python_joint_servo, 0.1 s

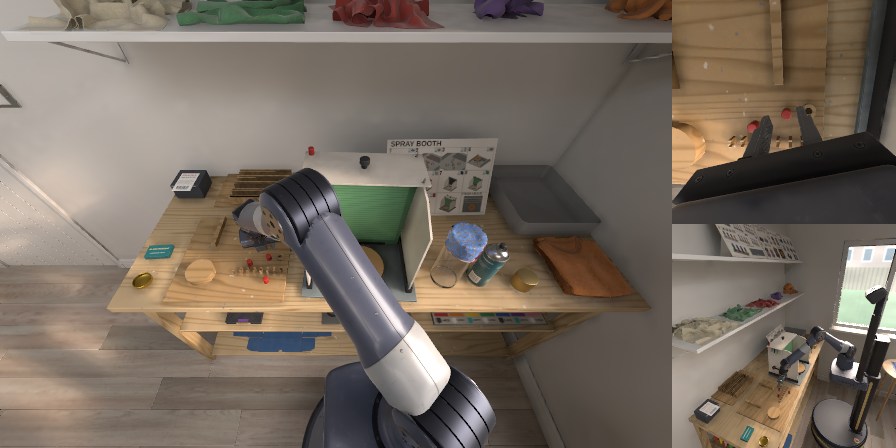R joints -42 62 63 -11 42 -145, 536 393 77, 25 6 -97, 25 -97 1, 37. Torso joints 583. Base. Head 0 49. Camera 20 156 786, 66 0 -75, 0 -100 0
arm.servo_j([-0.733, 1.088, 1.100, -0.183, 0.733, -2.538])
arm.gripper.move(0.037)
torso.move(0.583)
base.move(0.000, 0.000, 0.000)
head.move(0.001, 0.849)

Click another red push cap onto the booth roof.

arm.servo_j([-0.736, 1.096, 1.117, -0.178, 0.704, -2.543])
